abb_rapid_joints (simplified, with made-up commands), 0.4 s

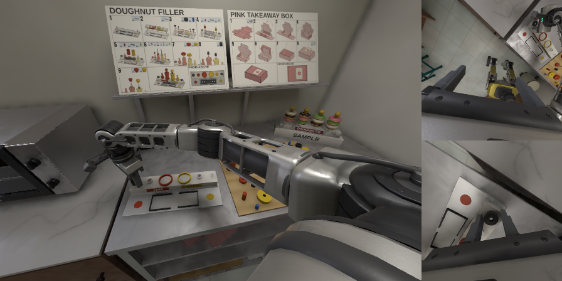R joints 74 7 -77 57 -109 90 122, 543 -35 59, 1 0 -100, 96 28 1, 38. L joints 160 39 -119 93 -38 107 -131, 330 200 468, 0 0 -100, 0 -100 0, 110. Torso joints 437. Base. Head -38 36. Camera 109 -53 486, 64 -49 -59, -61 -79 0
T_ROB_R: MoveAbsJ [74.1,7.0,-77.2,57.5,-109.2,89.9,122.3], v10, fine, tool0;
T_ROB_R: g_MoveTo 38.4;
T_ROB_L: MoveAbsJ [160.0,38.6,-119.5,93.4,-37.8,107.3,-131.3], v10, fine, tool0;
T_ROB_L: g_MoveTo 110.0;
Set_torso [437.0];
Set_base [0.0,0.0,0.0];
Set_head [-37.5,36.0];

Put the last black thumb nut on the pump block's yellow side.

T_ROB_R: MoveAbsJ [75.2,7.5,-74.7,59.1,-109.6,93.6,122.3], v60, fine, tool0;
